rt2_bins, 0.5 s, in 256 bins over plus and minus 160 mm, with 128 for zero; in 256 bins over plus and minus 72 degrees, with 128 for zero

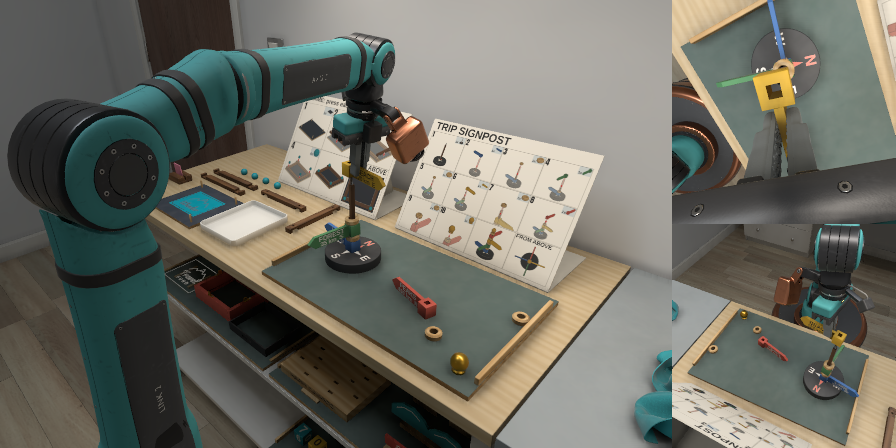R 591 253 249, 0 14 -99, 100 0 0, 7. Camera 39 -519 624, 47 75 -47, 83 -55 -3

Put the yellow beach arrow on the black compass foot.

0 128 128 108 128 128 128 255
